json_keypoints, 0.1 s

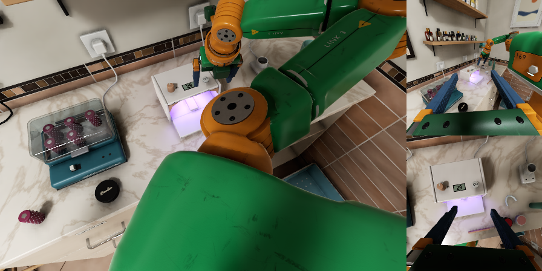R 180 -444 992, 18 -30 -94, -87 -49 -1, 80. L 347 82 1152, -16 -98 -7, -98 15 13, 80. Camera 72 -61 1401, 16 -45 -88, -94 -33 0
{"right": {"points": [157.7, -407.8, 1104.4, 223.2, -419.5, 992.7, 136.3, -468.9, 991.7]}, "left": {"points": [366.8, 200.6, 1160.6, 298.4, 90.0, 1158.7, 396.4, 74.8, 1145.9]}}

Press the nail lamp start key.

{"right": {"points": [156.6, -405.3, 1106.2, 221.2, -415.2, 993.8, 134.3, -464.7, 992.7]}, "left": {"points": [367.2, 200.1, 1160.5, 298.9, 89.5, 1158.5, 396.9, 74.4, 1145.7]}}
